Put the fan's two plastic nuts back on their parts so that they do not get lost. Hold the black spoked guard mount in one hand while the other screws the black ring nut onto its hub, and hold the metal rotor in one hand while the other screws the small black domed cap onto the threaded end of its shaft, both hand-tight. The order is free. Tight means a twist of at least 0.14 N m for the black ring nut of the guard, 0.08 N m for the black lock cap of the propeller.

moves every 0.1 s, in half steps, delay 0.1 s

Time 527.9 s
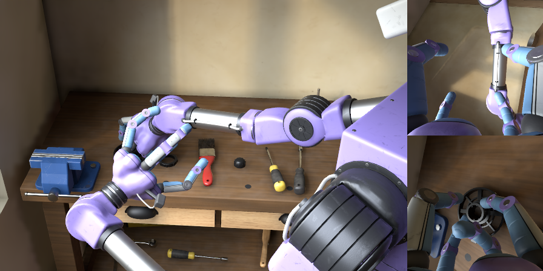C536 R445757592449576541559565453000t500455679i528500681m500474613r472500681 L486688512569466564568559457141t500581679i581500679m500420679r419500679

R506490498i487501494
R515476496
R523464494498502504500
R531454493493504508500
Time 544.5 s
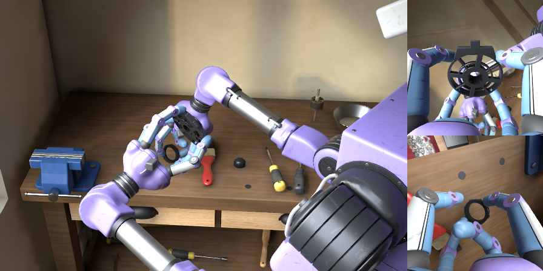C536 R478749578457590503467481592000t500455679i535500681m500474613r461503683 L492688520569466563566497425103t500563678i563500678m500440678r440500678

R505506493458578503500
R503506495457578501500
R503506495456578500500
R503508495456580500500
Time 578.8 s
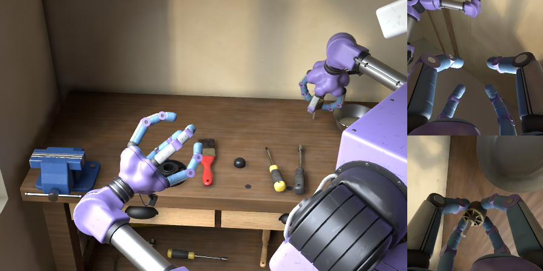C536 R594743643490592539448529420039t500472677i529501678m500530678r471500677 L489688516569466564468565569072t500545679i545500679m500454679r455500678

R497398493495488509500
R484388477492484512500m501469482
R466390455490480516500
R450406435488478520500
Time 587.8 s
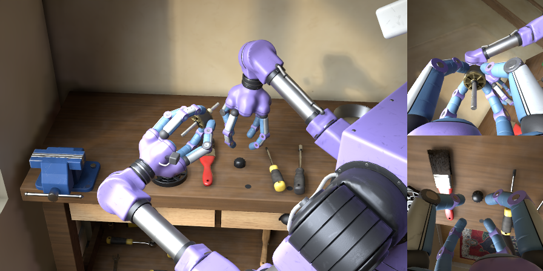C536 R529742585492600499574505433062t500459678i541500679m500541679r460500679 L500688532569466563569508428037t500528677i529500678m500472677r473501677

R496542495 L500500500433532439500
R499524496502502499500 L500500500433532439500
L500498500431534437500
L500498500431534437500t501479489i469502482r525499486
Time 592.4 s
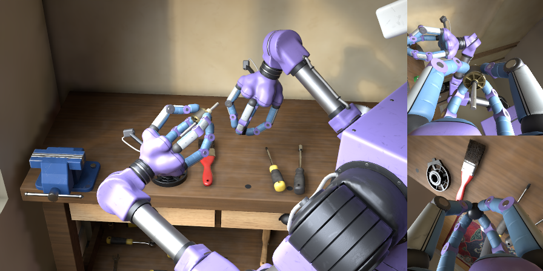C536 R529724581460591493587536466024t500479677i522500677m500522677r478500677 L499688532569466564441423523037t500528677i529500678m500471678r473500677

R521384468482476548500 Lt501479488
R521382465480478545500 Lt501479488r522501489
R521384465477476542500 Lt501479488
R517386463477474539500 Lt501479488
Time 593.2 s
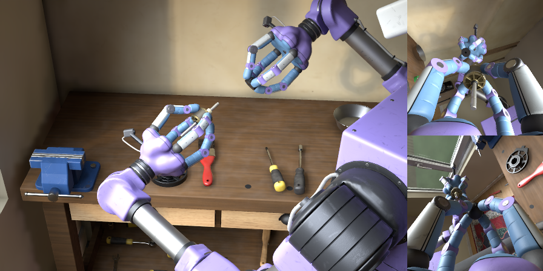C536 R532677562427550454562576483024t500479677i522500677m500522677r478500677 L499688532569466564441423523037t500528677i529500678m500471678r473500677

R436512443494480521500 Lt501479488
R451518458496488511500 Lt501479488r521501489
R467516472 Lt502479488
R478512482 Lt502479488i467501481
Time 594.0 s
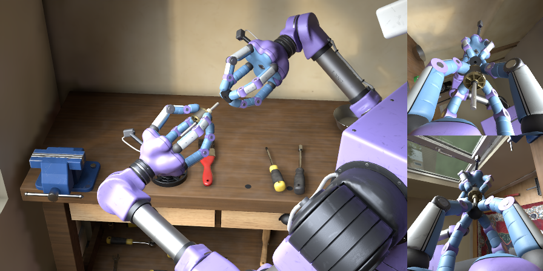C536 R517679548428535440552585488024t500478677i522500677m500522677r478500677 L499688532569466564441423523037t500528677i529500678m500471678r473500677

Lt502479488
Lt502479488i467502480
R496500498499498498500 Lt502479488
R488504494497494497500 Lt502479488
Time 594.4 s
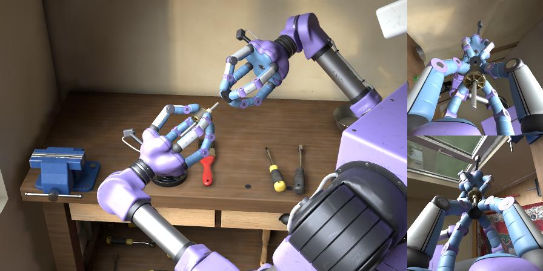C536 R517679548428535440551585488024t500478677i522500677m500522677r478500677 L499688532569466564441423523037t500528677i529500678m500471678r473500677

R482506491497492497500 Lt502479488i468502481
R483506488 Lt502479488
R486506486 Lt502479488
R488506489 Lt502479487
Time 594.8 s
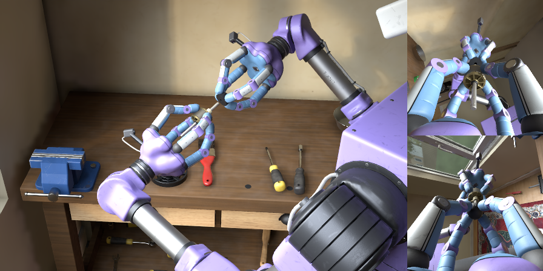C536 R514680546431535437553584489024t500478677i522500677m500522677r478500677 L499688532569466564441423523037t500528677i529500678m500471678r473500677

R491506492 Lt502479487
R492506493 Lt502479488
R494504492487506487500 Lt502479488i467502479
R495502494460520463500 Lt502479488i468502481
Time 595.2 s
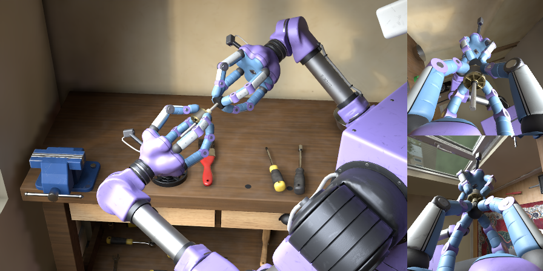C536 R512681544431536437554583488024t500479677i522500677m500522677r478500677 L499688532569466564441423523037t500528677i529500677m500471678r473500677

R497502497440532445500 L504498505507498505500t502479488m503529483
R497502497433536439500 L504498505530486527500t502479488
R497502497431536440500 L505496503554472549500t502479488
R497500497431534440500t501521488i471502482m499472482r527499483 L504496502566466560500t502479489r520501490
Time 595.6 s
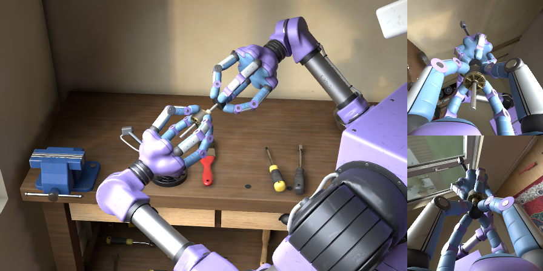C536 R512681544431536437572545447024t500479677i522500677m500522677r479500677 L499688532569466563450414508037t500527677i529500677m500471678r472500677

R497500497431534437500 L505496503567464561500t502479489
R497502497431534437500 L504498505569464563500t502479489
R499502496433536439500 L504498502569464563500t502479488m504529483
R499502496433536439500 L505498503567466561500t502479488i467503480
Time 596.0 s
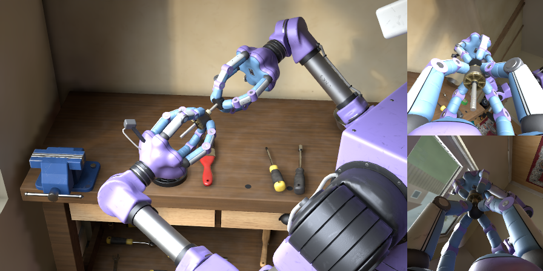C536 R512682544431536437561481423024t500479678i522500677m500522677r478500677 L499688532568465564495410456037t500528677i529500677m499471678r472500677

R497500497431534437500 L504496505567466561500t502479488
R497500497431534437500 L504496505569464563500t502479488i468503481
R497500497433536439500 L503496503569464563500t502479489
R498502494433536439500 L503498503567464561500t502480489
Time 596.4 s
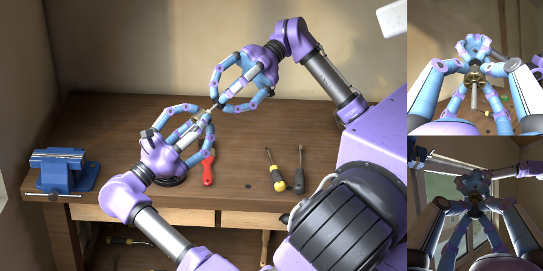C536 R512682544431536437520426436024t500479678i522500677m500522677r478500677 L499688532568464564544450425037t500528677i529500677m499471677r472501677

R499502496431534437500 L504498505567464561500t502479488r521500489
R499502496430534438500 L504496505567464561500t502480488
R499500496433536439500 L504494505569464563500t502480488m505529483
R499500496433536439500 L501496504567464564500t502480489i469503482
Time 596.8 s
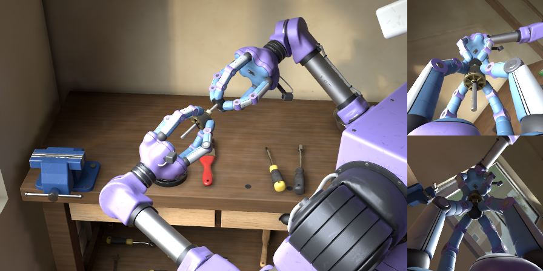C536 R512682544431536437470407480024t500479678i521500677m500522677r478500677 L499689532568463564571513431037t500528677i529500677m499471677r472501677

R496500495433534439500 L501496504567464561500t502479489r521499490
R496500495431534440500 L503496503567466561500t502479489
R499500496430534438500 L503496503567464561500t502479489m505528483
R499500496431536437500 L504496505567464561500t502478488
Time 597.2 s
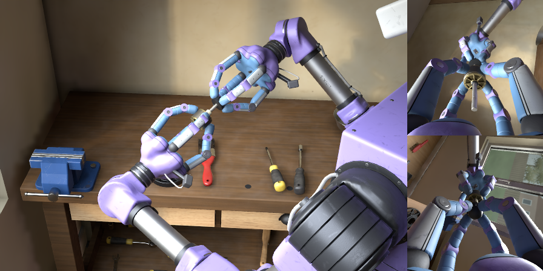C536 R512682544431536437434432533024t500479678i521500677m500522677r478500677 L499689532569463562565570470037t500528677i529500677m499472677r472501677

R497500497433536439500 L504496505567464561500t502479488
R497500497431534440500i471500482m501471482 L501494504567464561500t502479488
R499502496431534440500 L503496503567464561500t502479488
R499500496433534439500 L503496503569464563500t502479488
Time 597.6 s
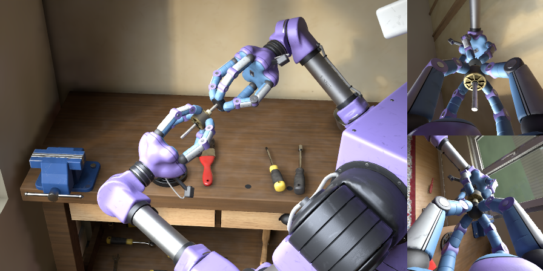C536 R512682544431536437430490571024t500479678i522500677m500522677r478500677 L499688532569463562529593524037t500528677i529501677m500472677r472501677

R497500497431536437500 L503494503569464563500t502478488
R499498498430536438500 L503494503567464561500t502478488
R502498499431536440500 L503494503567464561500t502478488
R502498499433534439500 L503496503567464561500t502478488
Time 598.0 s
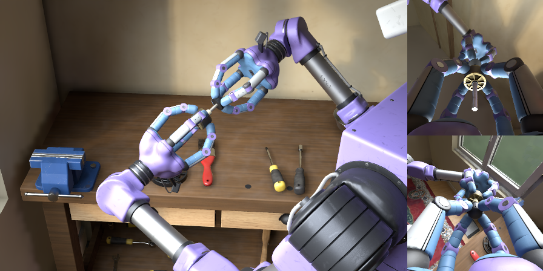C536 R512681544431536437460553575024t500479678i522500677m500522677r478500677 L499688532570464562478571566037t500528677i529501677m500472677r472501677

R501498502433534439500 L503496503567464561500t502478488
R501498502431536440500 L501498502567464561500t502478488m505528484
R504498502430536438500 L501498502567464561500t502478488
R504500502435534442500 L500498500567466561500t502478488
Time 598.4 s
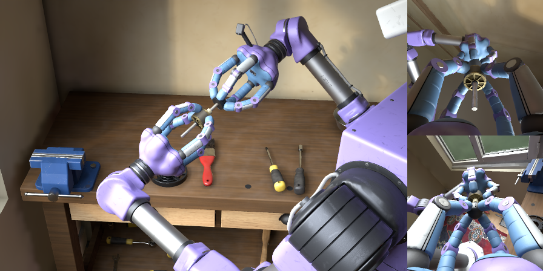C536 R513681544431536437509590542024t500479678i522500677m500522677r478500677 L499688532570465562439515578037t500528677i529501677m500472677r472500677

R503500503457522463500 L499498498567466561500t502478488r520500490
Rt501521487 L499498498567464561500t502478488
L499500498553472547500t502478488
L499500498526486523500t502478488
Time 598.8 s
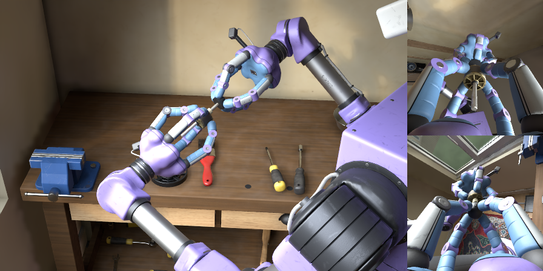C536 R513681544431535437533593515024t500479678i522500677m500522677r479500677 L500688532570466563429452552037t500528677i529500677m500471677r472500677

Lt502478487i469503482
L499498498500500500500t502478487
Lt502478487
Rt501516491i478501487m500478488r520499489 Lt502478488
Rt500506497i492500496m500492496r507500496 L499500498t502478488
Rt500499500i501500500m500501500r499500500 Lt502478488
Rt500497500i503500500m500503500r497500500 Lt502478488
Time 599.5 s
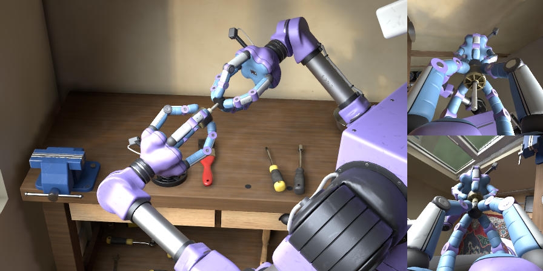C536 R513681544431535437533593516024t500478678i522500678m500522678r478500677 L500688532570466563431445547037t500528677i529500677m500471677r472500677

Rt500495500i505500500m500504500r496500500 Lt502478488
Rt500491500i508500500m500508500r491500500 Lt502478488
Rr493500501 Lt502478488
Ri505500501m500505501 Lt502478488
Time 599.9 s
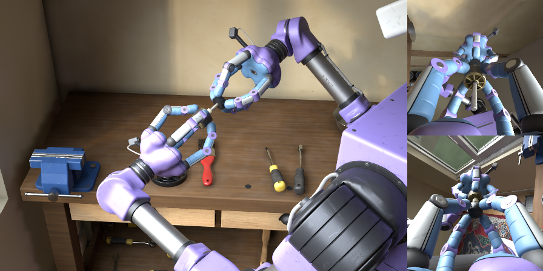C536 R513681544431535437533593516035t500473678i527500678m500527678r473500678 L499688532570466563431445547037t500528677i529500677m500471677r472500677

R500500500504498502500r498500501 L500498500496502495500t502478488
R499498498526486523500 L500498500473514476500t502478488
R499498498552472545500 L500498500447526453500t502478487
R499500498565466558500 L500498500435534442500t502478487
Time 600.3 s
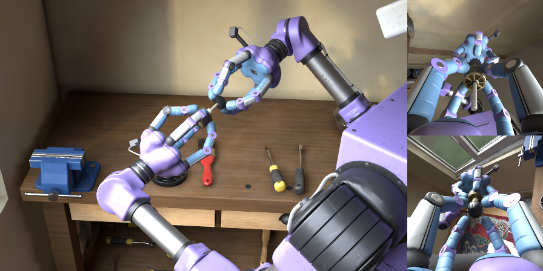C536 R513681544431536437526593524045t500468678i532500679m500532679r469500679 L499688532570465563429454554037t500528677i529500677m500471677r472500677

R499500498567466561500r499500500 L501500502435534439500t502478487
R499500498567464561500 L500500503433534439500t502478487
R500500500567464561500 L500500500433534439500t502478488
R500500500566464560500 L500498500433536439500t502479488
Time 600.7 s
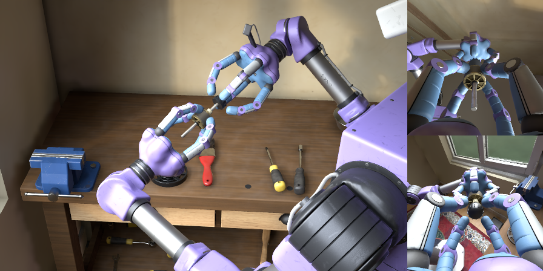C536 R513681544431536437477572566045t500468678i532500679m500532679r468500679 L499688533570465562439517578037t500528677i529501677m500472677r472500677

R500502500566466560500 L500500500433536439500t502479488
R499500498566466563500 L500500503434534440500t502479488
R499500498567464561500 L500500500434534440500t502479488
R500500500567464561500 L500498500433534439500t502479488
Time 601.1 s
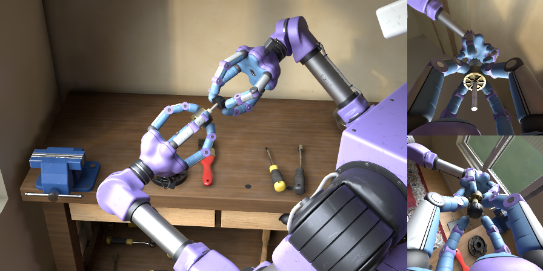C536 R513681544431536437438516577045t500468678i532500679m500532679r468500679 L499688533570464562479572566037t500528677i529501677m500472677r472500677

R500500500566466560500 L500500500433534439500t502479488
R500500500566466560500 L503500500434536437500t502479488
R499500498567466561500 L503500500434536437500t502479488
R499500498567464561500 L500500500433534439500t502479488
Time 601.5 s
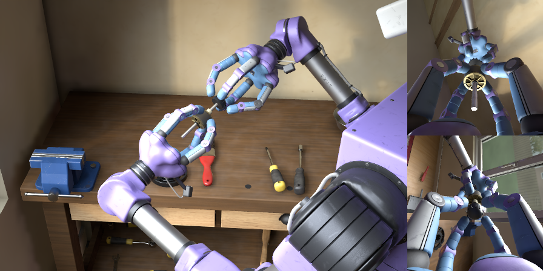C536 R513681544431536437428452551045t500468678i532500679m500532679r468500679 L499688532569463562529593523037t500528677i529501677m500472677r472500677

R502500499567464561500 L500498500434534440500t502479488
R500500500567466561500 L500498500434534440500t502479488
R500502500566466560500 L502498499434536437500t502479488
R499502498566466560500 L502498499434536437500t502478488
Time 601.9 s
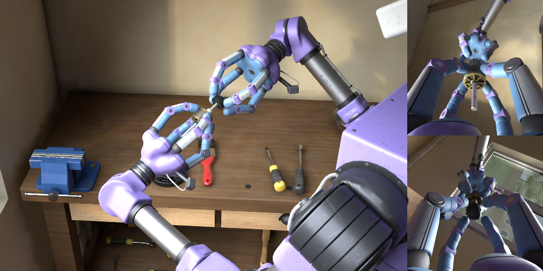C536 R512681544431536437454411500045t500468678i532500679m500532679r468500679 L499688533568463563566569469037t500528677i529501677m500472677r472500677

R499500498567466561500 L502498499433534439500t502478488
R499500498567466561500 L500498500434534440500t502479488
R502500499567464561500 L500498500434534440500t502479488
R500500500567464561500 L500498500434536437500t502478488r519501490
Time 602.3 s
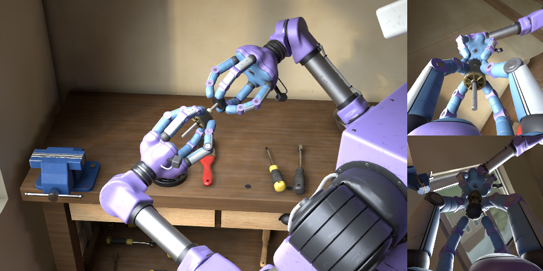C536 R512681543431536437501413450045t500468678i532500679m500532679r468500679 L500688532568464564571511431037t500528677i529501677m500472677r472500677

R500500500567466561500 L502498499434536437500t502478487i468502482
R499500498566466560500 L502500499433534439500t502478487
R499500498566466560500 L500498500433534439500t502478487
R499500498567466561500 L500498500433534439500t502478487
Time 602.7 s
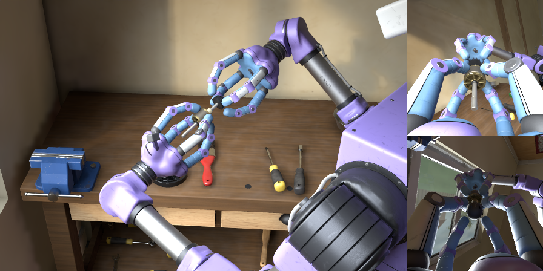C536 R512681543431536437548457423045t500468678i532500679m500532679r468500679 L500688532568464564543448426037t500528677i529500677m500471677r472500677

R500500500567466561500 L500498500434534440500t502478487
R500500500567464561500 L500498500434534440500t502478487i469503482
R500500500567464561500 L500498500433534439500t502478487
R499500498565466561500 L500498500433536439500t502478487
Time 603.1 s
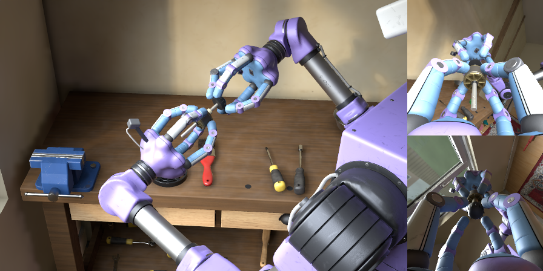C536 R512681543431536437572522434045t500468678i532500679m500532679r468500679 L500688532568465564494410457037t500528677i529500677m500471677r472500677

R499500498565466561500 L500498500434534437500t502478487
R500502500567466561500 L498498501434534437500t502478487
R500502500556472550500 L500498500444528450500t502478487
R500500500529484526500 L500498500471516474500t502478488
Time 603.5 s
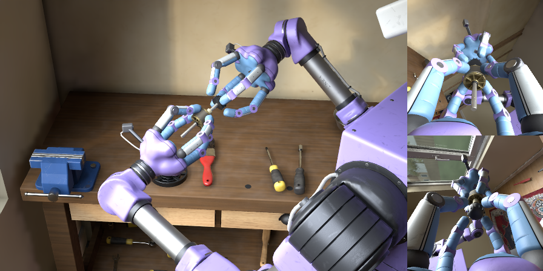C536 R512681543431536437561575476045t500468678i532500679m500532679r468500679 L499688532569465564448415510037t500528677i529500677m500471677r472500677

Lt502478488i470503483
R500500500500500500500 L500500500500500500500t502478488
Lt502478488
Rt500503500i496500500m500496500r504500500 Lt502478487i469503482
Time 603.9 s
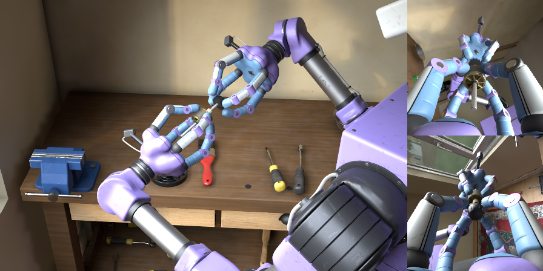C536 R512681543431536437553584490045t500468678i532500679m500532679r468500679 L499688532569466563440423524037t500528677i529500677m500471677r472500677

Rt500511500i489500500m500488500r511500500 Lt502478487
Ri488500500r511500500 Lt502478487
Rt500505501i496500500m500499500r505500500 Lt502478488i470503483
Rt500503498i492500495m500492495r507500496 Lt502478488
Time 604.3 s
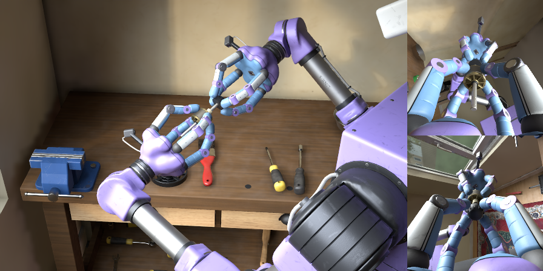C536 R512682543431536437553584490030t500476679i525500680m500525680r475500679 L499688532569466563440423524037t500528677i529500677m500471677r472500677

Rt500511492i480500487m500480487r518500488 Lt502478488i469503483
R500500500497502497500t500513491i477500486m500476486r521500487 L501498502503498503500t502478488i469503482
R500500500475512479500i479501488m500479488 L500500500525488521500t502478487i468503481
R500498500451526455500m500480489r519500489 L500500500549474545500t502478487r519500491
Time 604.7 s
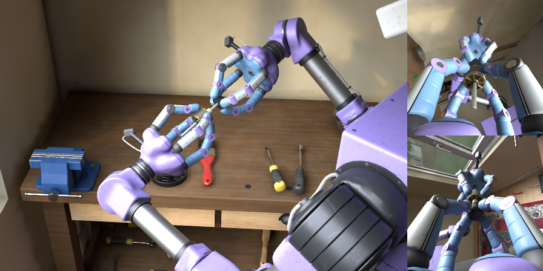C536 R512682543431536437555583487027t500477677i523499678m500523677r477500677 L500688532569466563442421521037t500528677i529500677m500471677r472500677

R500500500436532443500i478501487m500479488r520501488 L500500500565466558500t502478487
R502498499434534440500t500514492i475500485m500476486r523501486 L500500500567464561500t502478488
R502500499434534440500t500517490i472500483m501473484r526501484 L500500500567466561500t502478487
R502498499434534440500i471501482m501472483r527501483 L500500500567466561500t502478488i467503481
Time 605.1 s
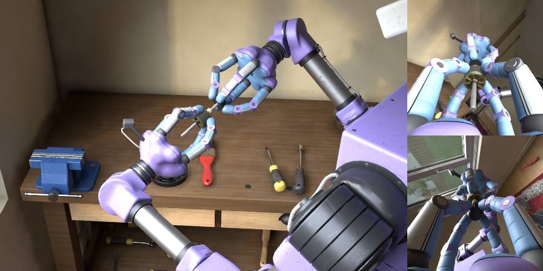C536 R512682543431536437572539443026t500477677i523499678m500523677r477500677 L500688532568465564480407470037t500528677i529500677m500471678r472500677

R500498500433534439500t500518489 L500500500567464561500t502478488
R500500500434534437500m500472483 L500500500566464560500t502478488r519501491
R500500500435534439500 L500500500566464560500t502479488i468503482
R500500500434534440500 L500500500567464561500t502479488i468503481
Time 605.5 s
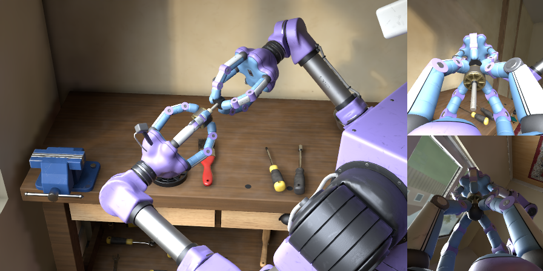C536 R512682543431536437558475423026t500477677i523499678m500523677r478500677 L500688532568464564530434431037t500528677i529500677m500471678r472500677

R502500499433536439500 L498500501566464563500t502479488
R502500499433534439500 L498500501566466563500t502478487
R500498500434534440500 L498498501567466561500t502479488
R500498500434534440500 L498500501567464561500t502479488r519500490
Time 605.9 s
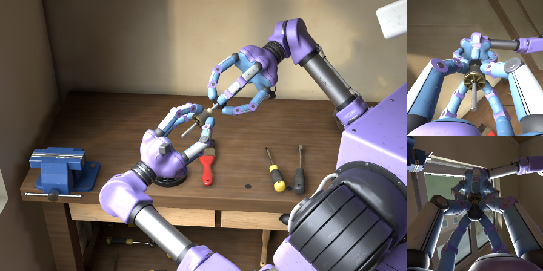C536 R512682543431536437516423439026t500477677i523499678m500522677r477499677 L500688532568464563566493425037t500528677i529500677m500471678r472501678

R502500499435534439500 L500500500566464560500t502479488
R502500499433534439500 L500500500566464560500t502479488i469503482
R500500500433534439500 L498498501567464561500t502479488
R500500500434534440500 L498498501566464563500t502479488
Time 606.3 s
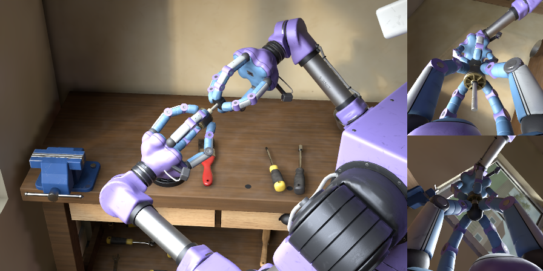C536 R511682543431536437467407484026t500477677i523500678m500523677r477499677 L500688532568462563571555456037t500528677i529500677m500472677r472501678

R500500500434534440500 L498498501566464563500t502479488
R502500499433534439500 L498500501567464561500t502479488
R502500499431534437500 L498500501569464563500t502479488
R500498500431536437500 L498498501569464563500t502479488i470503483
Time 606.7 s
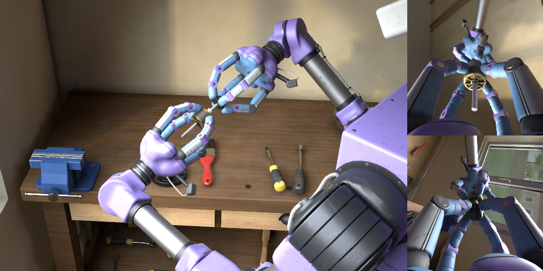C536 R511682543431536437433435537026t500477677i523500678m500523677r477500677 L500688533569463562541591508037t500528677i529501677m500472677r472501677

R500498500431536437500 L500498500569462563500t502478488
R502498499429536437500i471500481m502473483 L500498500570462564500t502478488
R502500499429536437500 L499498498570462564500t502478488
R500500500430534438500 L497500500570464564500t502478487
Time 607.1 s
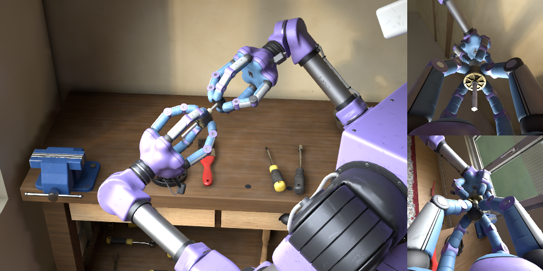C536 R511682543431536437432497573026t500477677i523499678m500523677r478500677 L500688532570464562490580559037t500528677i529501677m500472677r472500677

R500500500431534437500 L498500501569464563500t502478487
R500498500431536437500 L500498500569464563500t502478487
R502498499431536437500 L500498500569464563500t502478488
R502500499431536440500 L499500498569464563500t502478488
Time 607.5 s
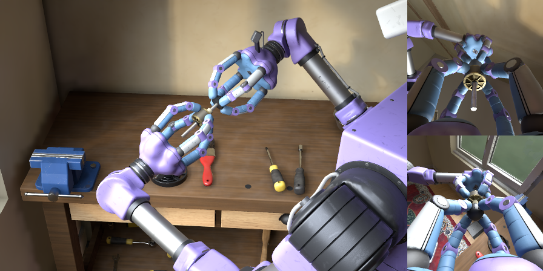C536 R511682543431536437466560572026t500477677i523499678m501523677r478500677 L500688532570465562445528579037t500528677i529501677m500472677r472500677

R500500500431534440500 L499500498567464561500t502478487
R502498499433534439500 L502500499567464561500t502478487i469503482
R500498500434534440500 L500500500566466560500t502478487
R500498500453524458500 L500500500548476544500t502478487
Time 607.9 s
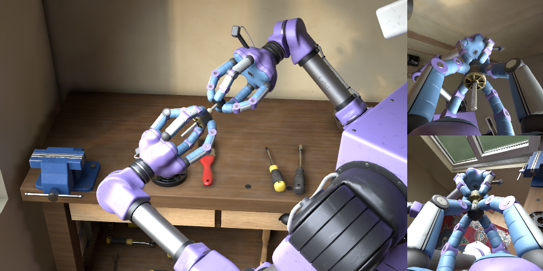C536 R511682543431536437515592536026t500477677i523499678m501523677r478500677 L500688532570466563429463559037t500528677i529500677m500471677r472500677

R500500500478510482500 L499500498522488518500t502478488m504528483
R502498499495502497500 Lt502478488
Rt500516491i473502483m501476486r524500486 L500500500500500500500t502478488
Rt500518489i471502481m501473484r526500484 Lt502478487
